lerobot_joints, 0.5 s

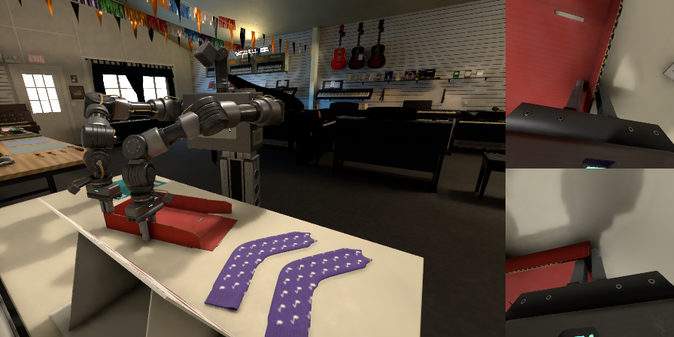R joints 98 17 -117 78 -67 12 -30, 596 -184 843, 1 0 -100, 4 -100 0, 9. L joints 95 -11 -125 55 -62 23 72, 604 10 817, 1 1 -100, 100 4 1, 24. Torso joints 688. Base. Camera 1098 591 1254, -88 -37 -30, -38 92 -2
{"right_j1.pos": 97.8, "right_j2.pos": 16.7, "right_j3.pos": -117.4, "right_j4.pos": 78.3, "right_j5.pos": -66.6, "right_j6.pos": 12.0, "right_j7.pos": -29.9, "right_grip.pos": 8, "left_j1.pos": 94.5, "left_j2.pos": -10.8, "left_j3.pos": -125.4, "left_j4.pos": 54.9, "left_j5.pos": -61.8, "left_j6.pos": 23.3, "left_j7.pos": 72.3, "left_grip.pos": 22, "t1.pos": 688.2, "forward.pos": 0.0, "left.pos": 0.0, "turn_left.pos": 0.0}

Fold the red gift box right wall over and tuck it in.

{"right_j1.pos": 96.9, "right_j2.pos": 16.5, "right_j3.pos": -117.8, "right_j4.pos": 77.3, "right_j5.pos": -66.1, "right_j6.pos": 12.1, "right_j7.pos": -30.4, "right_grip.pos": 7, "left_j1.pos": 95.5, "left_j2.pos": -11.1, "left_j3.pos": -125.0, "left_j4.pos": 54.7, "left_j5.pos": -62.6, "left_j6.pos": 24.1, "left_j7.pos": 72.2, "left_grip.pos": 22, "t1.pos": 687.7, "forward.pos": 0.0, "left.pos": 0.0, "turn_left.pos": 0.0}
